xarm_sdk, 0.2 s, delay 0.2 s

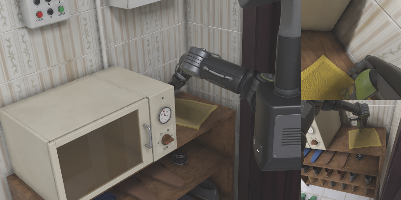R 392 -616 267, 0 0 -100, 89 -46 0, 36, tips 16 24 114, 25 76 114, 6 77 114, -11 77 111, -28 75 99. Camera 345 992 1081, 6 -90 -44, -100 -3 -7
arm.set_servo_cartesian([391.9, -615.6, 267.5, -180.0, 0.2, 62.5])
arm.set_gripper_position(371)
arm.move_thumb(16.0, 23.6, 113.5)
arm.move_index(24.8, 75.9, 114.0)
arm.move_middle(6.4, 76.5, 114.4)
arm.move_ring(-11.4, 77.4, 111.3)
arm.move_little(-27.5, 75.4, 98.7)

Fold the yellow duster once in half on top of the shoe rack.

arm.set_servo_cartesian([391.8, -616.1, 261.6, -180.0, 0.2, 62.5])
arm.set_gripper_position(370)
arm.move_thumb(16.2, 23.6, 113.6)
arm.move_index(24.8, 77.3, 113.9)
arm.move_ring(-11.4, 77.1, 111.3)
arm.move_little(-28.0, 77.7, 98.7)
